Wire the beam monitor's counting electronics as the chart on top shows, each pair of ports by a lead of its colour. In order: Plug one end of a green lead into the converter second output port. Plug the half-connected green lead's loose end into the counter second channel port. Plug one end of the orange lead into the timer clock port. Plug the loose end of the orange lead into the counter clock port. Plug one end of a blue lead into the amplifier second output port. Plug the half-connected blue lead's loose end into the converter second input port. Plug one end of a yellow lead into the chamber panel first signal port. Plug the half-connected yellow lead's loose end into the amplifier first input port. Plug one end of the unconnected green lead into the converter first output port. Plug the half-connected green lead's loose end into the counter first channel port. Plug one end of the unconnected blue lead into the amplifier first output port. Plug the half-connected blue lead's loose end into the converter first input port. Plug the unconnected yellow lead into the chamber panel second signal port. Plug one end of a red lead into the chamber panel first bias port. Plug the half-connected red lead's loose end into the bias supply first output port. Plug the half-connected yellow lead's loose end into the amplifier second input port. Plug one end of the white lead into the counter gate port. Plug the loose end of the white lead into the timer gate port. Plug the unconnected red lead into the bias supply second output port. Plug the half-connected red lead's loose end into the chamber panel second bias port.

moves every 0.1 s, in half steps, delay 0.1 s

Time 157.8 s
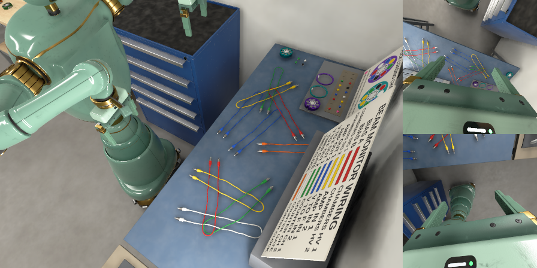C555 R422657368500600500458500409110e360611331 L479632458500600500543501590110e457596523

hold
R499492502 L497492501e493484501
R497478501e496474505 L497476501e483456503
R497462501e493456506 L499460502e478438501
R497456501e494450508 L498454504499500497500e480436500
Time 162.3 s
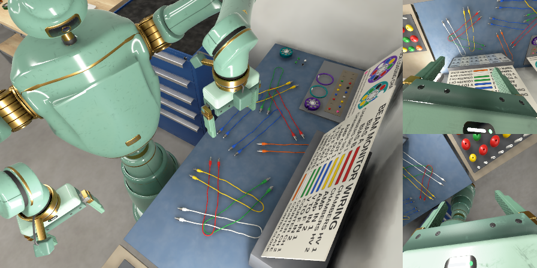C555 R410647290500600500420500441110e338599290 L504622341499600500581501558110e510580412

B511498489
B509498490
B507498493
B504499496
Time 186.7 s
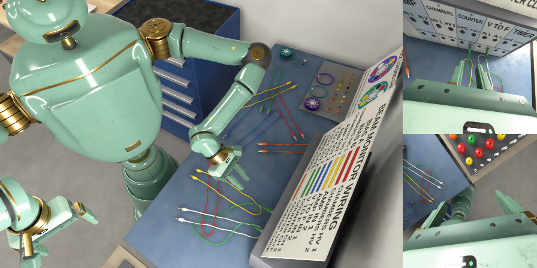C555 R408647286500600500418500443110e336599288 L512701338556574463445500416028e526632407

hold
hold
hold
B500503500
B500512500
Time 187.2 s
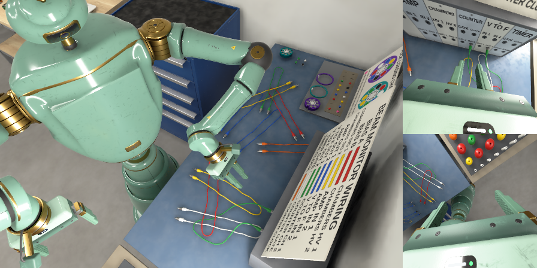C555 R408647286500600500418500443110e336599288 L512700338556575464446500416028e526631407

B499524500
B499535499
B499542499
B499544500
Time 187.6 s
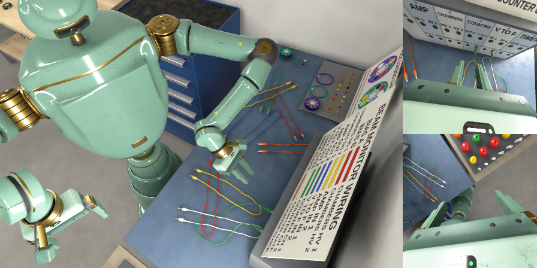C555 R418647293500600500418500443110e347599296 L521700345556575464446500416028e538631414

B499543500
B500536499
B500526499
B499514500
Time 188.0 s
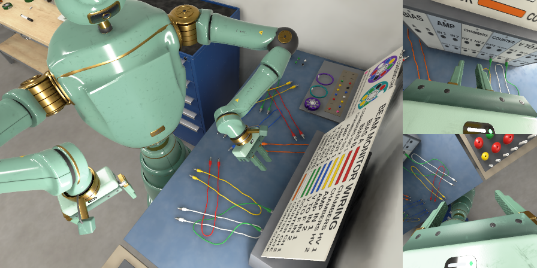C555 R432647303500600500418500443110e360599305 L536701355556575464445500416028e550631423

hold
hold
hold
hold
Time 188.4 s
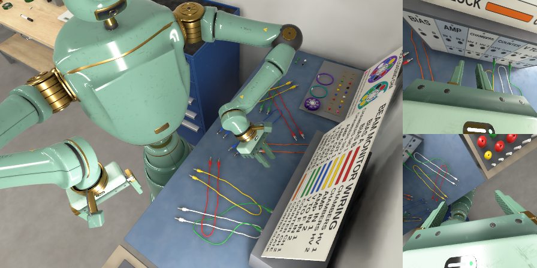C555 R432647303500600500417500443110e360599306 L536700355556575464445500416028e551631424

hold
hold
hold
hold
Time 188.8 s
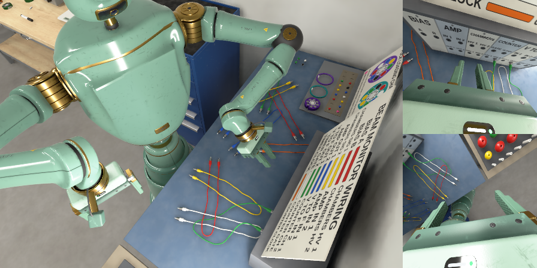C555 R433647303500600500418500443110e361599306 L537700356556575464445500416028e551631424

hold
L502504505500508500500
L502506510500516500500
L501510516498526499500
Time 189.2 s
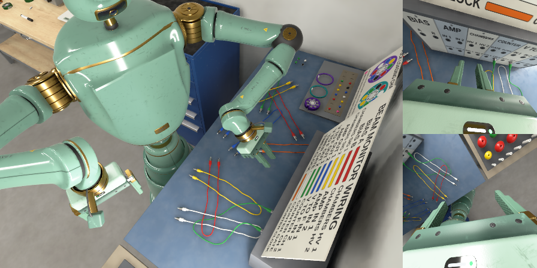C555 R433647303500600500418500443110e360599306 L537701356555575462442500418028e552631427

L502514519498534499500
L505518522498540499500
L505518522498540499500
L502518523498540499500
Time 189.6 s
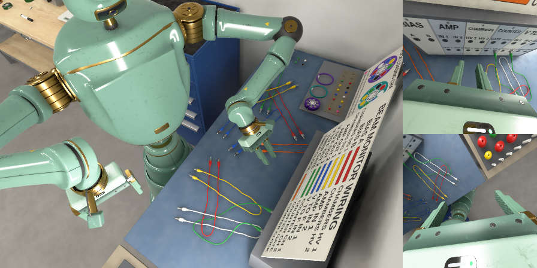C555 R433647303500600500418500443110e360599306 L538705360544574449424500435028e554632440

L502516523498538499500
L502516523498538499500e499502568
L505518522497540501500e495506568
L505518522496540500500
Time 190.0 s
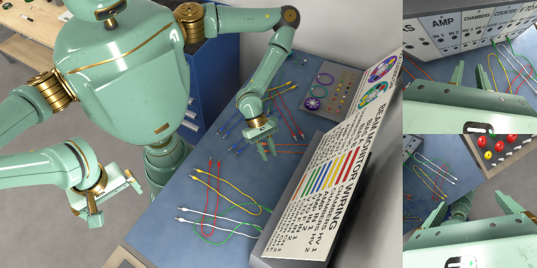C555 R433647303500600500418500443110e360599306 L538708365528573437408500460028e554632455

L504518524496538500500
L504518524497538501500e492498545
L506516525497538501500e492498536
L506516525497538501500e494494526
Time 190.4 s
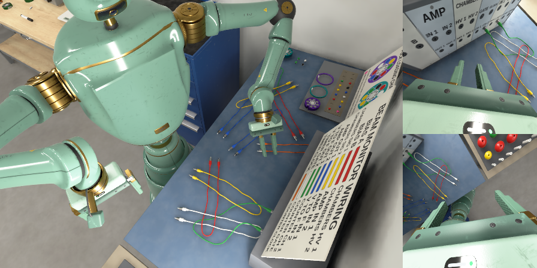C555 R433647303500600500418500443110e360599306 L540713369508571430401500488028e552631464

L504516524498540499504e499486506
L504518524500540500500
L507516523497538501497
L506514520497534501500
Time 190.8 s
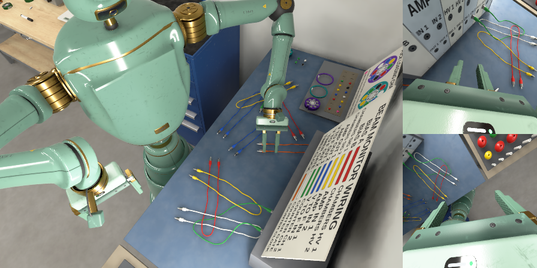C555 R433647303500600500418500443110e360599306 L541716374488570430402500518031e553627463

L503514521499532502500
L502514523501532503500
L502518525501534503500e500516496
L504520524499536502500e501520489
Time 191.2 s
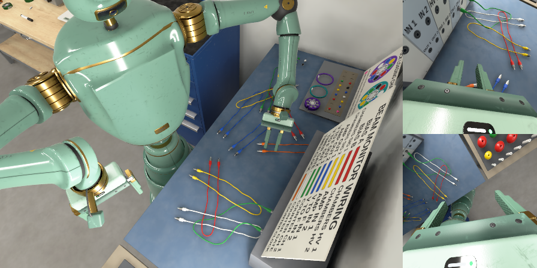C555 R433647303500600500418500443110e360599306 L541720379470569434409500541029e553627461

L505520527499538502504e501522489
L504518524499538502500e501526485
L503518526499538502500e500528482
L504518524498538504500e499532479
